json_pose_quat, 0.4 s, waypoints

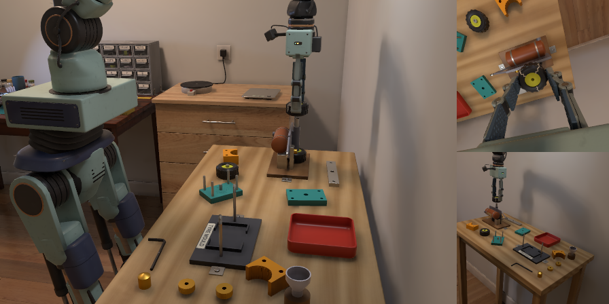R 557 165 175, 0 0 -100, 1 100 0, 55. Base. Camera 664 -919 430, -25 91 -34, 97 26 -1
{"arm": {"position": [0.557, 0.165, 0.175], "rotation": [0.000, 0.007, 1.000, 0.000], "gripper": 0.055}, "base": [0.000, 0.000, 0.000]}

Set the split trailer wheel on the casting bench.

{"arm": {"position": [0.537, 0.104, 0.194], "rotation": [-0.001, 0.358, 0.934, 0.003], "gripper": 0.048}}
